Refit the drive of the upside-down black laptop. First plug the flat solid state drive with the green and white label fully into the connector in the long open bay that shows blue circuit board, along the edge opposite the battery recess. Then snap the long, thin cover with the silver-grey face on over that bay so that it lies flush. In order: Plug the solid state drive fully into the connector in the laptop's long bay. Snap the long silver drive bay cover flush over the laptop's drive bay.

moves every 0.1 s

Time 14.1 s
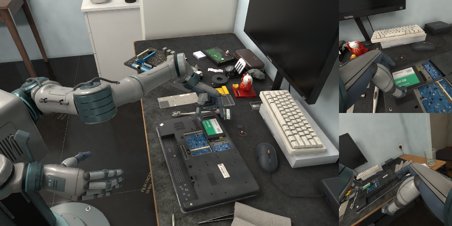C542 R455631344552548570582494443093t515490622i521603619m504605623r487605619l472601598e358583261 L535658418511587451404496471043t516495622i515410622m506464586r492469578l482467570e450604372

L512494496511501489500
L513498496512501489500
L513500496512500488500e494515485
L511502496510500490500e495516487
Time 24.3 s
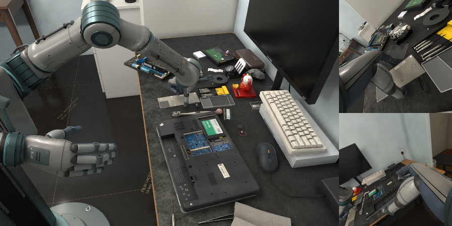C542 R455607344552548570582494443093t515490622i521603619m504605623r487605619l472601598e358560261 L510670460500600500524500403077t515499622i523407622m507406623r491469579l481468571e455568404

L500505500t500488500i500518501m500511500
Li500517501
L499505500501500501500t500489500i500513500m500512500
Lt501490500i500498500m500512500
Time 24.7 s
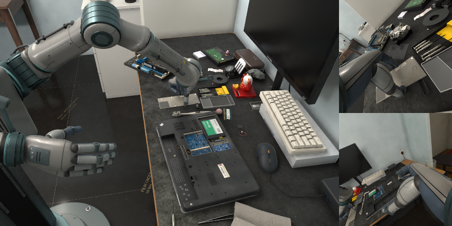C542 R455607344552548570582494443093t515490622i521603619m504605623r487605619l472601598e358560261 L510670460500600500524500403060t514494622i523423623m506414623r491469579l481468571e455568404

L499505500m500512500
L499505501t500489500m500508500
Lt500494501
Lt500497500i500503500m500503499r500500499
